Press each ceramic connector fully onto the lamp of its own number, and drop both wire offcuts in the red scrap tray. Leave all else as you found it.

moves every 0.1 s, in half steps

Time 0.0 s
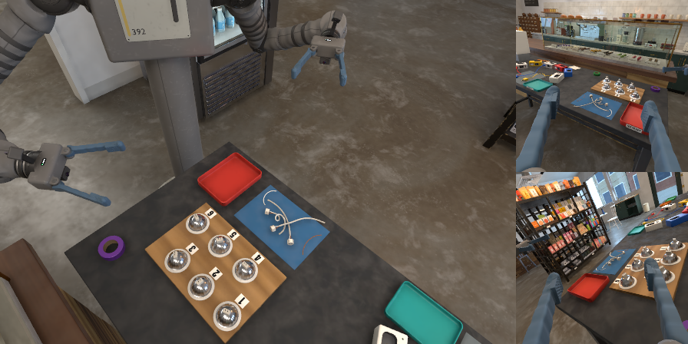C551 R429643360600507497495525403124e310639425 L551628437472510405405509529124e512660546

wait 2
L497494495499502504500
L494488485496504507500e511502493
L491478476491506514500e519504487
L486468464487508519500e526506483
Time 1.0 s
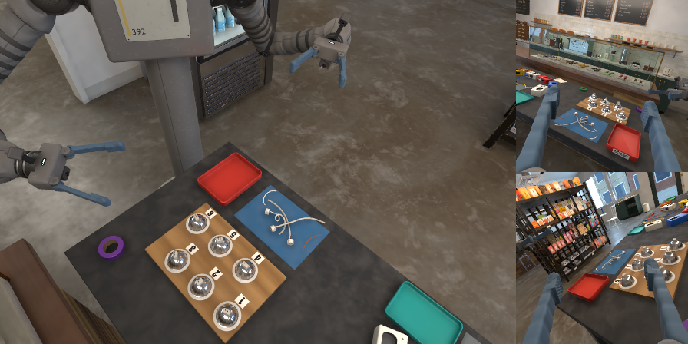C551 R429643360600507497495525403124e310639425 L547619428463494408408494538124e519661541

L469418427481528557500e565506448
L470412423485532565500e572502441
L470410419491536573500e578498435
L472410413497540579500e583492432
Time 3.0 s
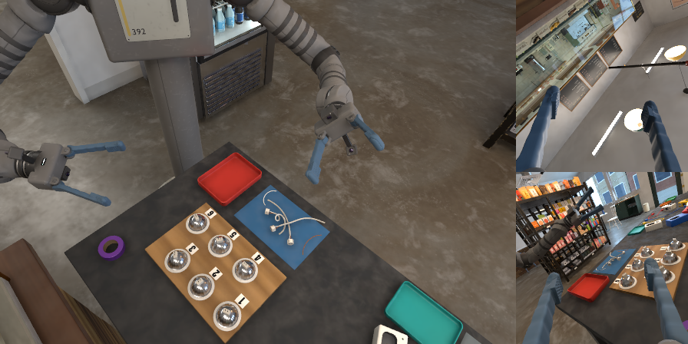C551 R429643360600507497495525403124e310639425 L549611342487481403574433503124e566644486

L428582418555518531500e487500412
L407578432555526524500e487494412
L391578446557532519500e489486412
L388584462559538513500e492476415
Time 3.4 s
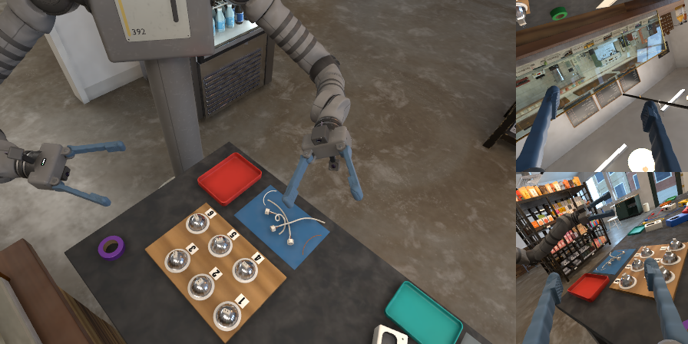C551 R429643360600507497495525403124e310639425 L537624330477507403582448477124e564644472

L395596479563540506500e497468419
L413602497565540500500e501460427
L434604514565540494500e505454434
L452596531564538491500e507452441
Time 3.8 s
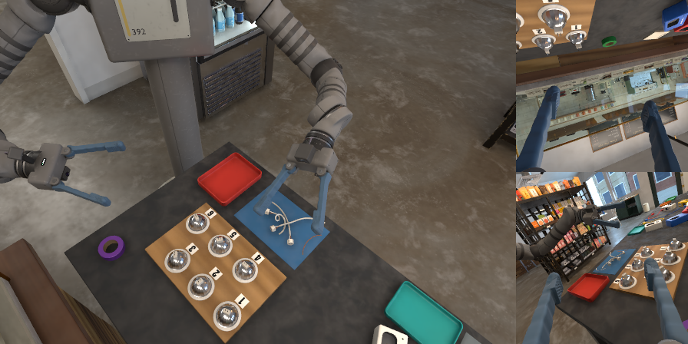C551 R429643360600507497495525403124e310639425 L522639327458537417575463446124e563639460

L467584542558536489500
L476570549554534490500
L485556552548534488500
L491544554544532489500
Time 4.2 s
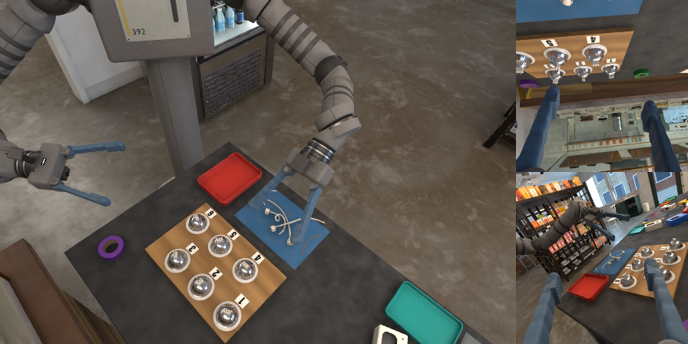C551 R429643360600507497495525403124e310639425 L518651334448561440562478424124e564632453

L495532553537532491500
L498522550532528492500
L502514547528526492500
L503508541523524493500
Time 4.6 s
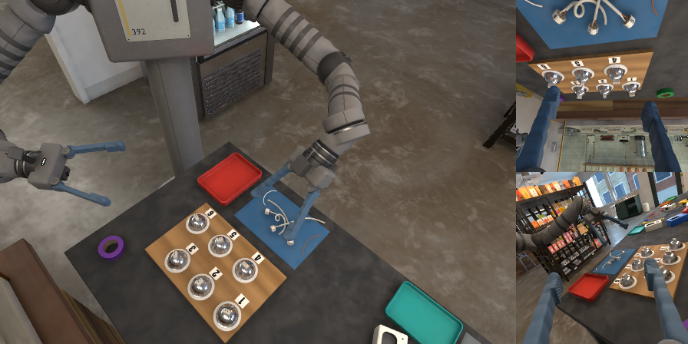C551 R429643360600507497495525403124e310639425 L517656342443572461548491413124e565627448

L505504535520520496500
L507502530516518497500
L505500523511514497500
L505500516509510497500
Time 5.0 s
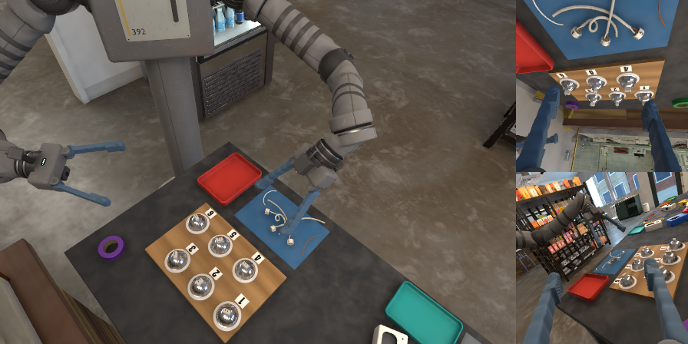C551 R429643360600507497495525403124e310639425 L518656347441577474539498408124e565623446

L503500509
hold
hold
hold
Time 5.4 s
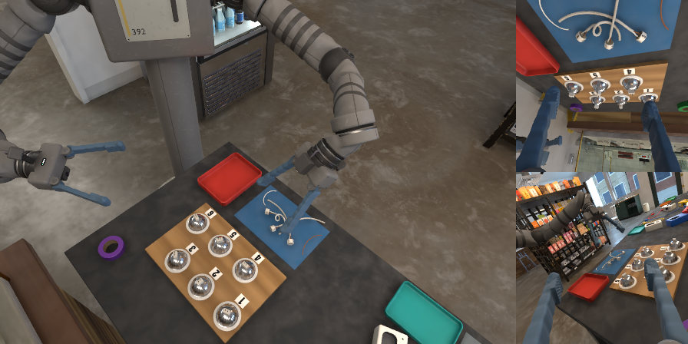C551 R429643360600507497495525403124e310639425 L519656348442578477537500407124e565622445

L500510500500500500460
L500524500500500500460
L500548500500500500460
L500564500500500500460
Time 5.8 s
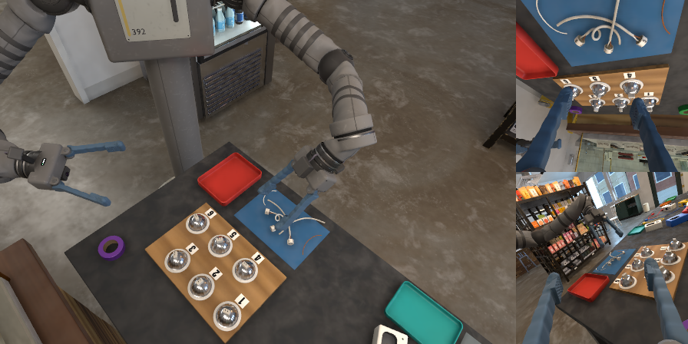C551 R429643360600507497495525403124e310639425 L519660348442578477537500407084e564624445

L500564500500500500460
L500552500500500500460
L500532500500500500460
L499516502500500500460
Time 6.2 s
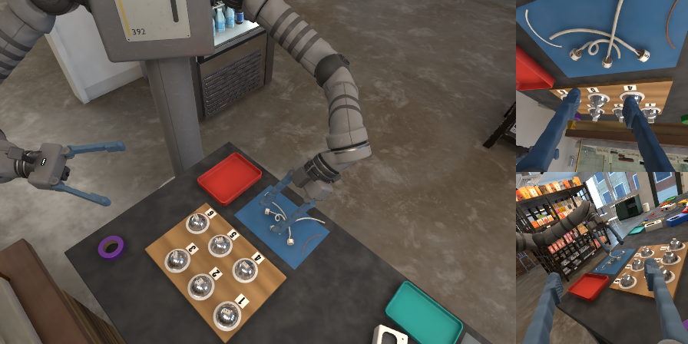C551 R429643360600507497495525403124e310639425 L518668348441578477536500407052e563627446

L500506500500500500465
L500502500
hold
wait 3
L502510501496498505497
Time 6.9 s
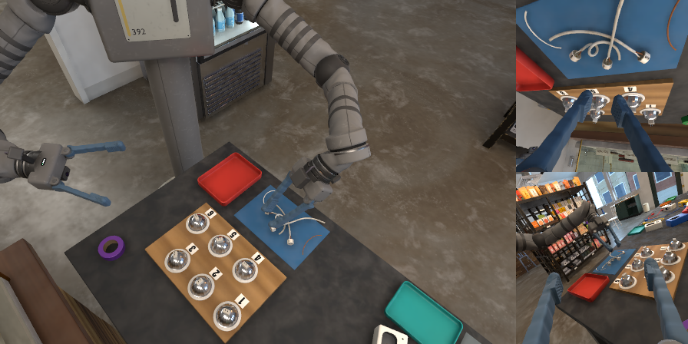C551 R429643360600507497495525403124e310639425 L518669348441578477536500407031e562628446

L504522501494498513493
L508546502490496524500
L510562503488494532500
L508568502488494530500
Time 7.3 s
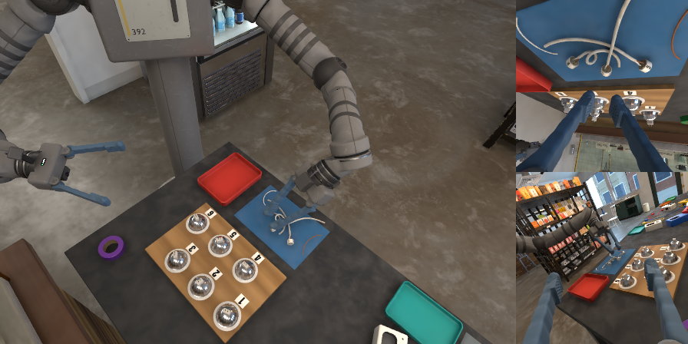C551 R429643360600507497495525403124e310639425 L519674349434571474538500407024e562633449

L508564502491494522500
L504554501
L502542501496498505500
L500526500
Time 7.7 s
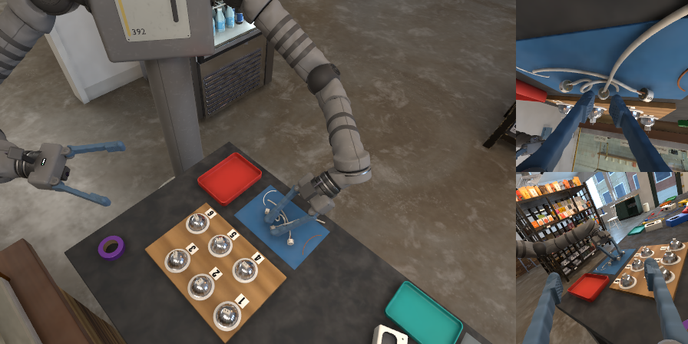C551 R429643360600507497495525403124e310639425 L520683349428563469540500408024e559639452

hold
L500506500
hold
L500504500500500500490
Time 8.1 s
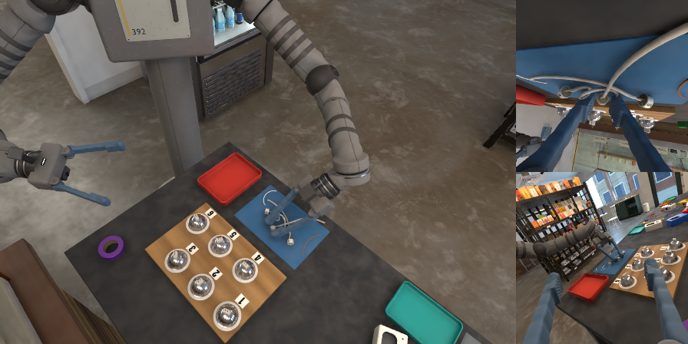C551 R429643360600507497495525403124e310639425 L520684349428562469540500408024e559640452

L500504500500500500490
L500504500500500500490
hold
L500504500501500498490
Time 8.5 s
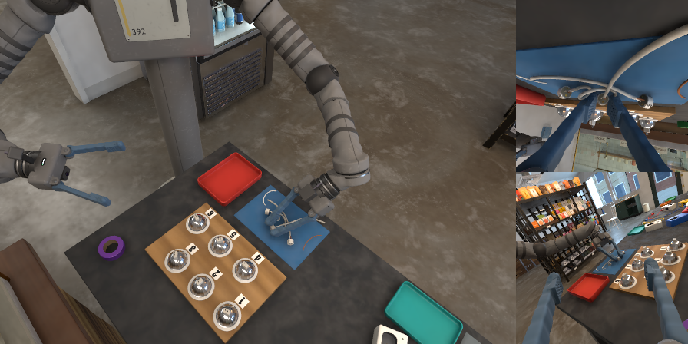C551 R429643360600507497495525403124e310639425 L520684349428562469540500408016e558640452

L500504500501500498492
L500504500501500498492
L500504500500500500492
hold
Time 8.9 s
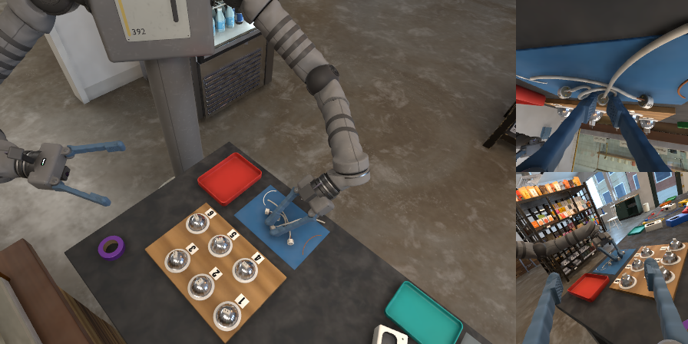C551 R429643360600507497495525403124e310639425 L520684349428562469540500408016e559640452

hold
L498502499
L498490499
L496476499
L493448496
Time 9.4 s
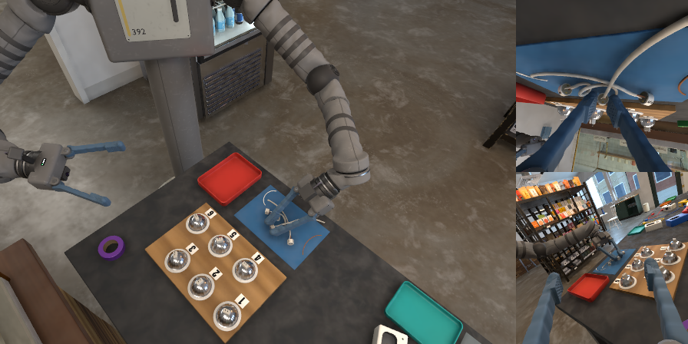C551 R429643360600507497495525403124e310639425 L520682349428562469540500408016e559639452

L491426495
L489426494
L490438497
L494462498
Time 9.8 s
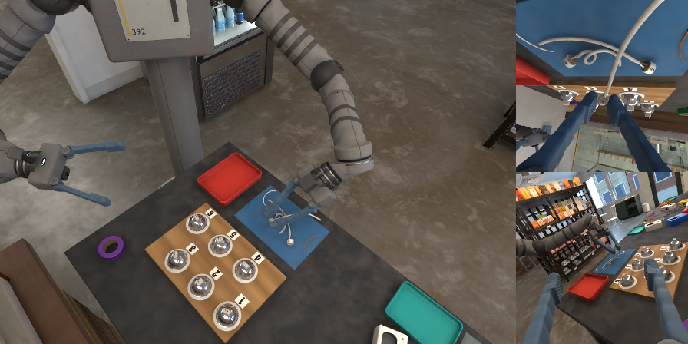C551 R429643360600507497495525403124e310639425 L518672348429563469540500408016e561636452

hold
L500492500
hold
hold
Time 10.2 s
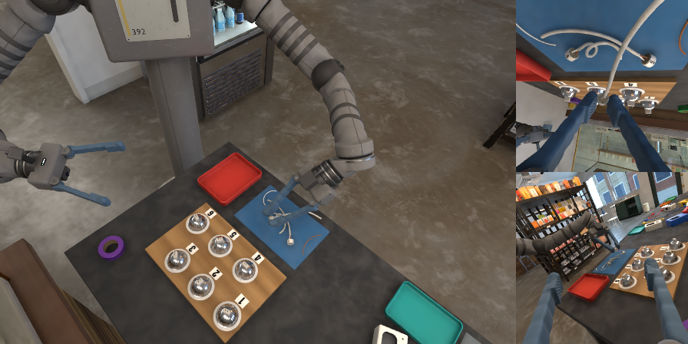C551 R429643360600507497495525403124e310639425 L518670348428563469540500408016e562635452

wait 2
L495498496496502494500
L488494492491504489500
L474488483481510475500
L461482472471516461500
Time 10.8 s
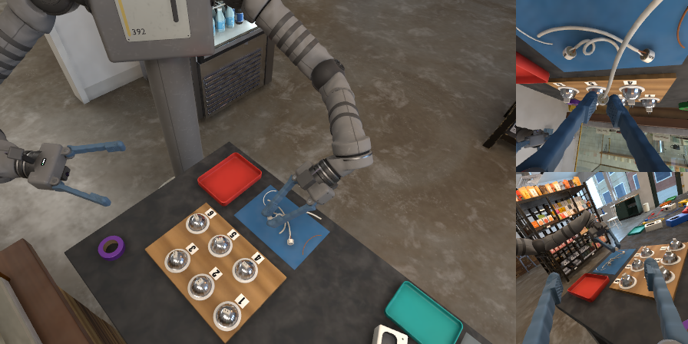C551 R429643360600507497495525403124e310639425 L517670347431565468538494408016e562635451

L443478462458524442500
L429476452450530427500
L417476446448538414500
L412478440451542406500
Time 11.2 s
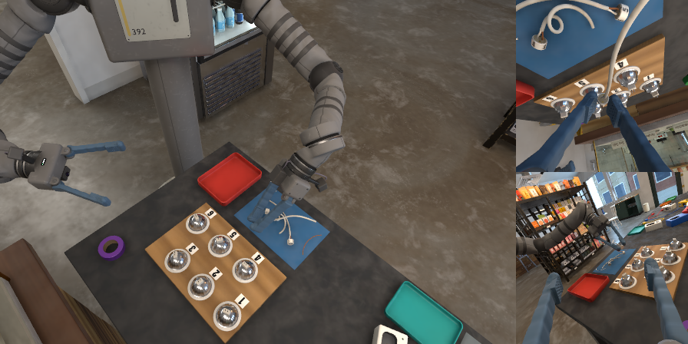C551 R429643360600507497495525403124e310639425 L507667341450577460517463409016e559634446

L410482439457546400500
L410490439464550398500
L412496440471552394500
L412504440480552393500
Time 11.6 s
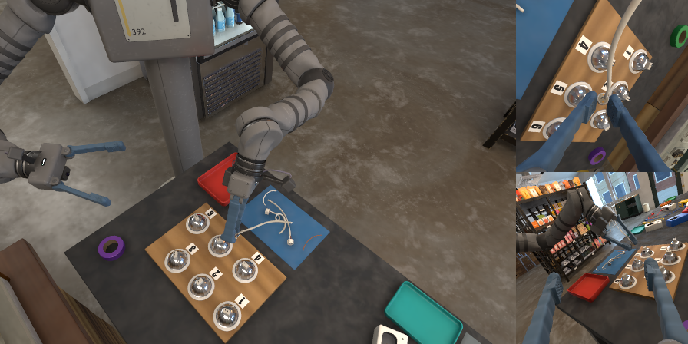C551 R429643360600507497495525403124e310639425 L493665331483586452469449420016e548630431

L414510441488552393500
L417516444498548396500
L428518451502542408500
L440518459506536422500
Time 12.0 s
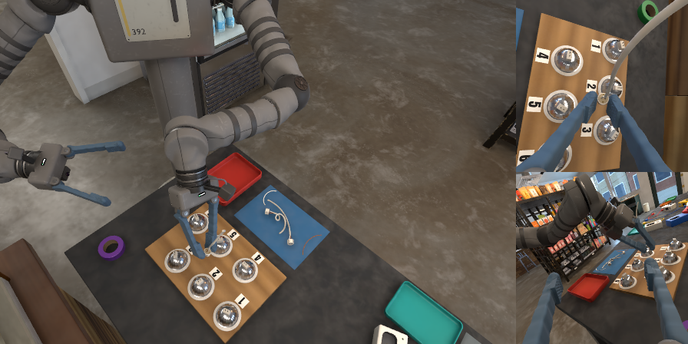C551 R429643360600507497495525403124e310639425 L480667322517584448427475436016e528625415

L455514471507526441500
L471512480507518460500
L482506490
hold
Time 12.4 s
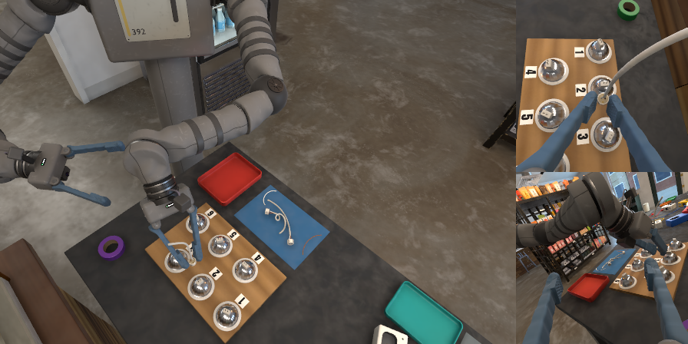C551 R429643360600507497495525403124e310639425 L474669318532579448416498445016e515622409

L496502499501502496500
hold
hold
hold
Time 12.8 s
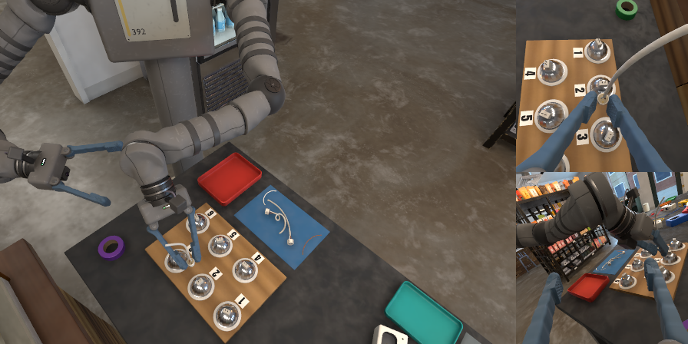C551 R429643360600507497495525403124e310639425 L474669318533579448416500446016e514622408

hold
L504502495500496500500
L509502486500490500500
L516504476500484500500
L519504466500478500500
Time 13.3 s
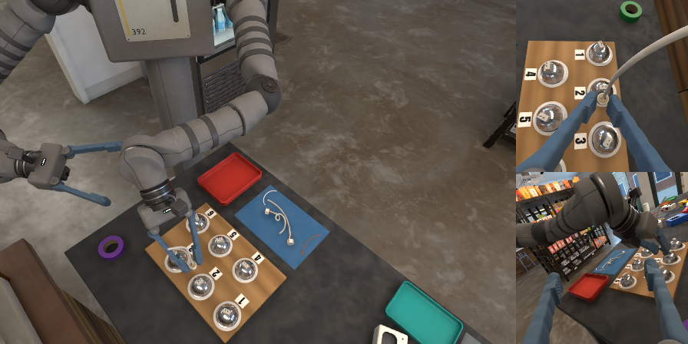C551 R429643360600507497495525403124e310639425 L475670316536579450419500442016e512621408

L522508463498476499500
L522512465498478499500
L516516476498484499500
L509516486
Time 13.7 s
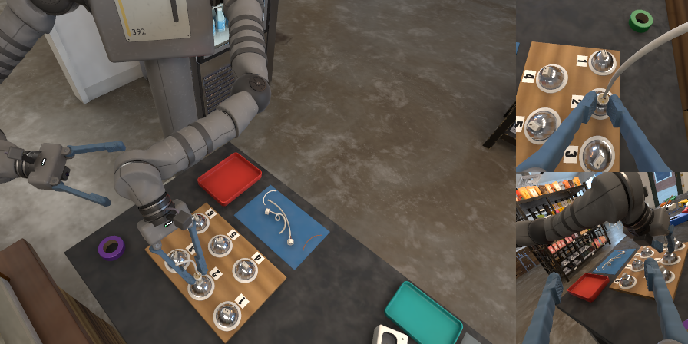C551 R429643360600507497495525403124e310639425 L479671311542579455426500433016e505619406

hold
L501508498
hold
hold
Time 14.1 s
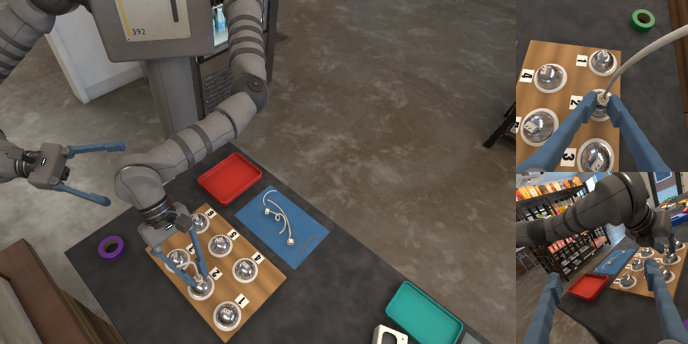C551 R429643360600507497495525403124e310639425 L479673311542579455427500432016e503619406

hold
L500500500
hold
L500502500
L500504500
L500508500
L500508500
hold
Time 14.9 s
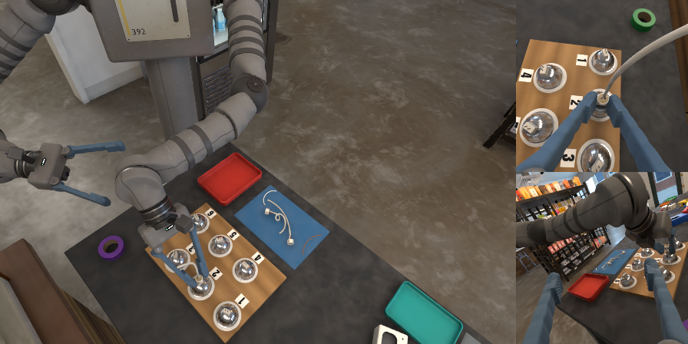C551 R429643360600507497495525403124e310639425 L479673311542578455427500432016e503620406

L501506498
hold
L498506499500498500500
L500506500502490501500
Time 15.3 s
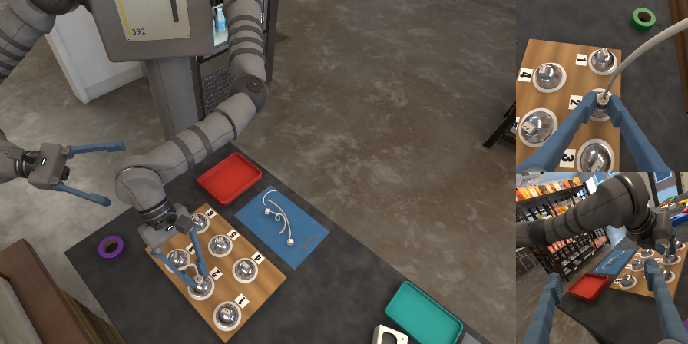C551 R429643360600507497495525403124e310639425 L479674310542578455427500432016e503620406

L499508502502488501500
L501510503501500503500
L501512503501518503500
L501514503501516503500
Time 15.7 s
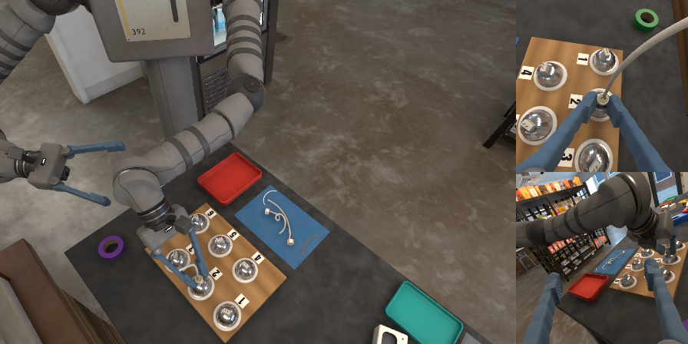C551 R429643360600507497495525403124e310639425 L479674311542579455427500431016e502620406

L499514502502504501500
L499514502502494501500
hold
hold
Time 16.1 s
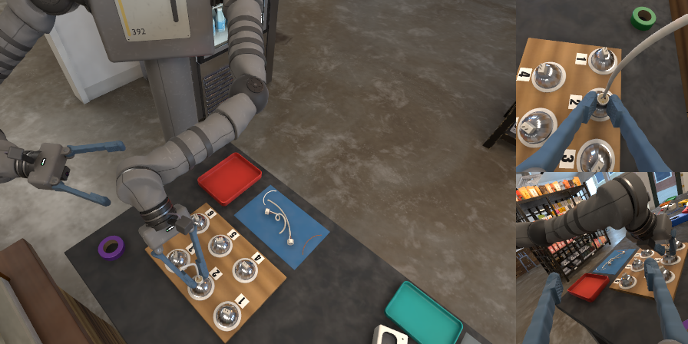C551 R429643360600507497495525403124e310639425 L479675311542579454427500432016e503620406

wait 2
L499514502
L499518502
L499520504
L499522504
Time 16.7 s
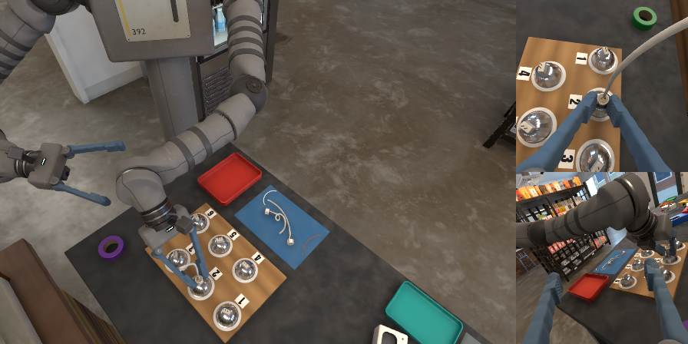C551 R429643360600507497495525403124e310639425 L479675311542579455427500432016e503621406

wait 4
L499512502502500501500
L499508502
L500504500500500500500
L500500500
L500496500
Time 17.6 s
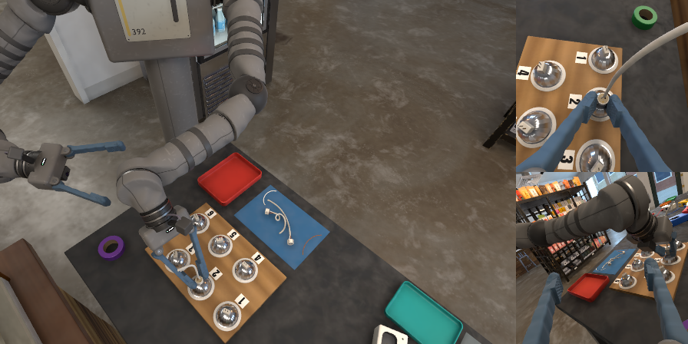C551 R429643360600507497495525403124e310639425 L479676311542578454427500432016e503621406

L500494500
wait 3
L500496500
L500500500500500500515
hold
hold
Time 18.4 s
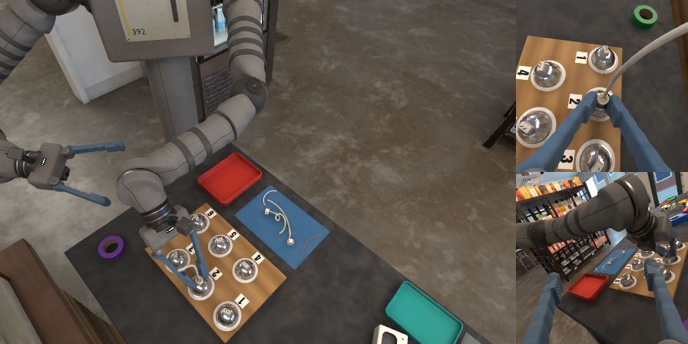C551 R429643360600507497495525403124e310639425 L479675310542579454427500432021e503621406

hold
hold
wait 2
L493486508
L484470518
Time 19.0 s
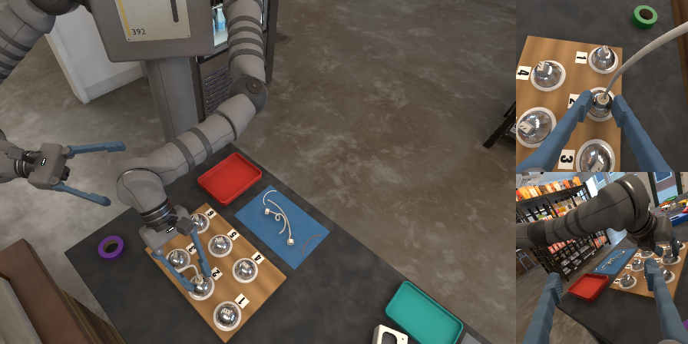C551 R429643360600507497495525403124e310639425 L479675311542579455427500432031e503621406

L468442534
L461424550501498503500
L482424570506494521500
L513438588513488544500
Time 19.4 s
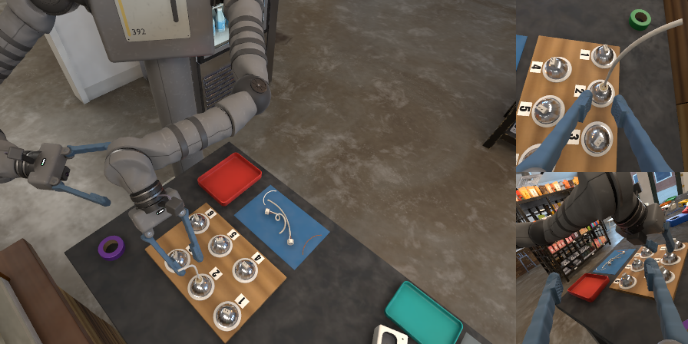C551 R429643360600507497495525403124e310639425 L474666317540580455427498432031e506621406

L561466604525480571500e645522547
L596488613534474589500
L617504620544470596500
L624514624552468599500
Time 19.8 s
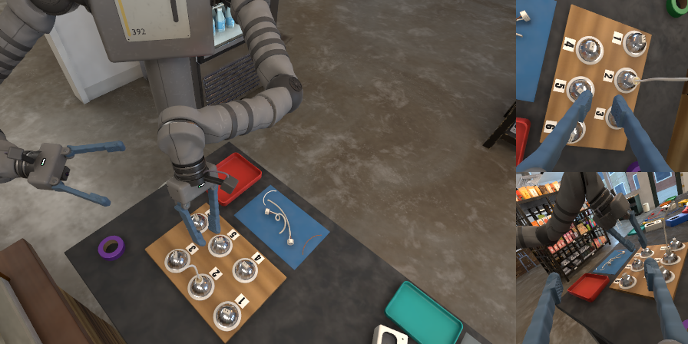C551 R429643360600507497495525403124e310639425 L485662334509595470440481422031e529625415

L624518624559466597500
L622522622564466594500
L615522613565468586500
L604522601562474575500
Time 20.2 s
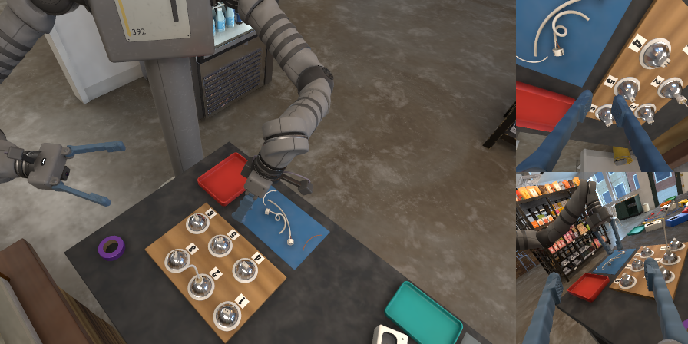C551 R429643360600507497495525403124e310639425 L504666352464593498464484408031e550627431

L582518579550480558500
L558512555537486541500
L534508532522492524500
L516504516
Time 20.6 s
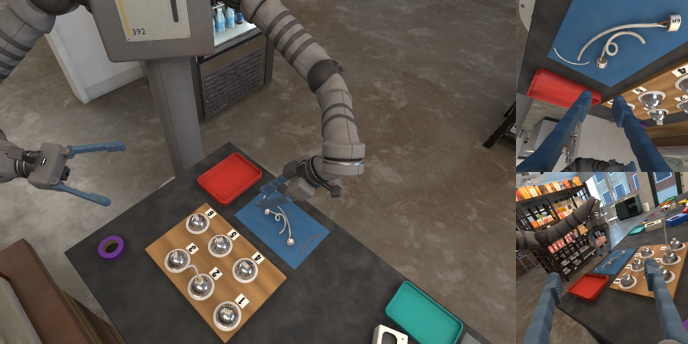C551 R429643360600507497495525403124e310639425 L514669363440579514475498403031e556626437

hold
hold
hold
hold
L502512501503500503500
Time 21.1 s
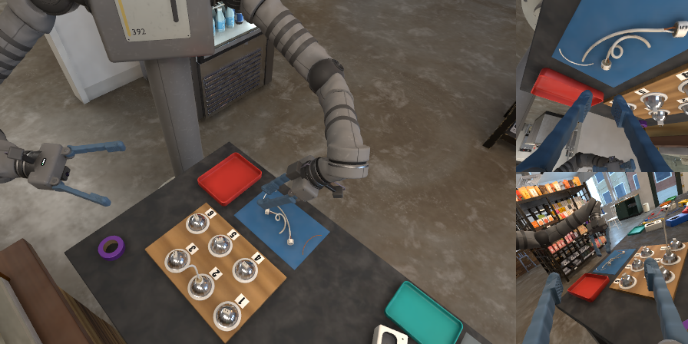C551 R429643360600507497495525403124e310639425 L515669363439578515476499403031e557626437

L502524501504500508500
L504548499506500515500
L506564500506498521500
L506568500505498518500
